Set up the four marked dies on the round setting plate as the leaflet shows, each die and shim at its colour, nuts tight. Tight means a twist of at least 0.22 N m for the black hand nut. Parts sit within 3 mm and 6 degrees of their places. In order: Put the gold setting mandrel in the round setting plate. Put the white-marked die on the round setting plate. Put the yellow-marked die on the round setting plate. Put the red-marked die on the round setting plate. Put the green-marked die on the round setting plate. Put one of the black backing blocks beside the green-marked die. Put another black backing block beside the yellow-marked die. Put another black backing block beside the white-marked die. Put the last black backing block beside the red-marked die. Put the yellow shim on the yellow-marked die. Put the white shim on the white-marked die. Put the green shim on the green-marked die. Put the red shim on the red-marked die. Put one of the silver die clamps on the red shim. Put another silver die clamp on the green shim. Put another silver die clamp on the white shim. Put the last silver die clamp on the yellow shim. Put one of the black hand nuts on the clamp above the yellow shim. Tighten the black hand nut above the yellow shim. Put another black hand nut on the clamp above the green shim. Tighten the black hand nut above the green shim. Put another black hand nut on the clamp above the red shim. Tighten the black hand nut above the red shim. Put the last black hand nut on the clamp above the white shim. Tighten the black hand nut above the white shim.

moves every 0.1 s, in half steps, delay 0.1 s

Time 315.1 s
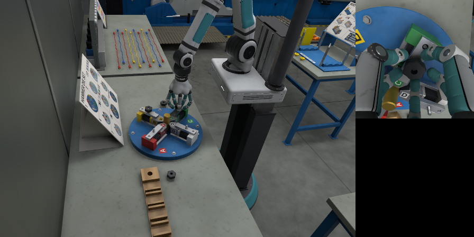C538 R515679505500600500573500431043t500470647i528491647m517524647r483524647l472491646e563531532

R501498503500396500500
R502498501500398500500
R502498501500398500500
R501498503500404500500
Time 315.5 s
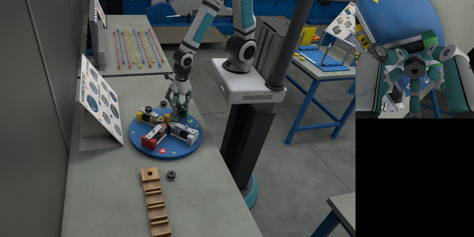C538 R515679505500600500600500502043t500470647i528491647m517524647r483524647l472491646e563531532

R501500503498440499500
R501500503498478499500
hold
hold
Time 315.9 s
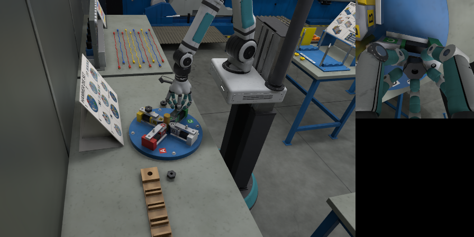C538 R515679505501600500596499529043t500470647i528491647m517524647r483524647l472491646e562531532

Rt500502500i498501500m499498500r502497499l501501500
Rt500505500i495502500m497496500r504495499l504502500
Rm497496500
Rt500505500i495502500m497496500r503496500l505501500
Rt500501500i500500499m497496500r499500500l505501500
